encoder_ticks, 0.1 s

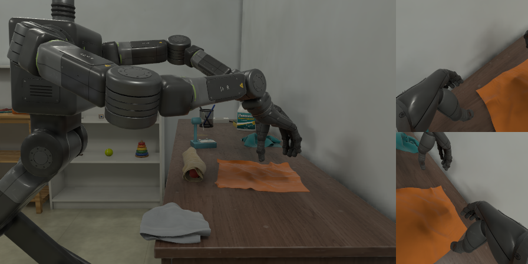R joints 71 39 -69 84 62 -54 19, 614 -159 893, 5 6 -100, 90 44 7, 72, tips 15 3 124, 21 90 126, 4 90 125, -13 91 121, -27 92 108. L joints 102 19 -121 74 57 -36 77, 670 66 903, 17 -10 -98, -98 12 -18, 72, tips 15 -3 124, 21 -90 126, 4 -90 126, -13 -91 121, -28 -92 108. Torso joints 278. Base. Camera 374 -993 1108, 4 98 -18, 100 -3 1
2857,2491,1258,3003,2750,1430,2265,72,15,3,124,21,90,126,4,90,125,-13,91,121,-27,92,108,3204,2259,673,2887,2696,1639,2927,72,15,-3,124,21,-90,126,4,-90,126,-13,-91,121,-28,-92,108,278,0,0,2048

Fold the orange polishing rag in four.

2863,2493,1259,3043,2686,1376,2392,72,15,3,124,21,90,126,4,90,125,-13,91,121,-27,93,108,3227,2266,677,2935,2736,1596,2914,72,15,-3,124,21,-91,126,4,-90,126,-13,-91,121,-28,-92,108,278,0,0,2048
